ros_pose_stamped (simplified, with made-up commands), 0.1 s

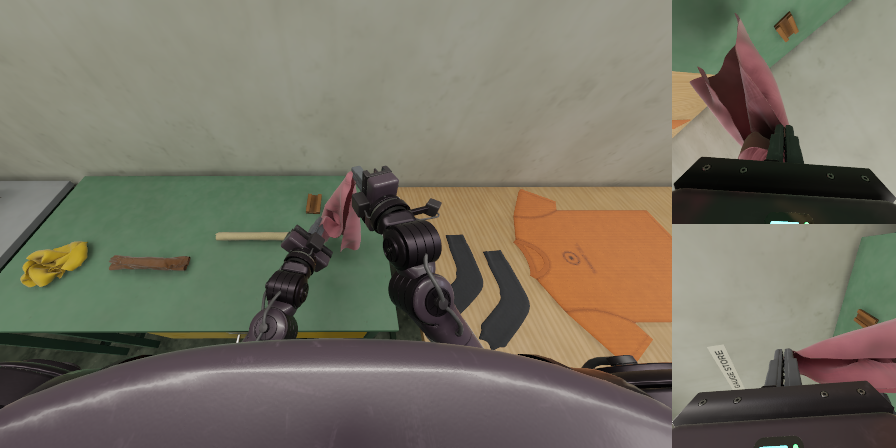R 479 -47 1306, 93 32 -19, -18 -5 -98, 2. L 458 43 1147, 93 -26 -26, 36 74 57, 2. Base. Head 0 56. Camera 124 0 1643, 56 0 -83, 0 -100 0
right_pose: {position: {x: 0.4792, y: -0.0469, z: 1.3059}, orientation: {x: -0.625, y: 0.451, z: -0.367, w: 0.521}}
right_gripper: {position: 0.0018}
left_pose: {position: {x: 0.4581, y: 0.0425, z: 1.1468}, orientation: {x: 0.343, y: 0.715, z: 0.108, w: 0.599}}
left_gripper: {position: 0.0019}
base: {forward: 0.0000, left: 0.0000, turn_left: 0.000}
head: {pan: -0.002, tilt: 0.978}

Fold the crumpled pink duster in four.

right_pose: {position: {x: 0.4785, y: -0.0580, z: 1.2953}, orientation: {x: -0.624, y: 0.463, z: -0.369, w: 0.511}}
right_gripper: {position: 0.0000}
left_pose: {position: {x: 0.4597, y: 0.0531, z: 1.1556}, orientation: {x: 0.386, y: 0.698, z: 0.144, w: 0.586}}
left_gripper: {position: 0.0012}
base: {forward: 0.0000, left: 0.0001, turn_left: 0.000}
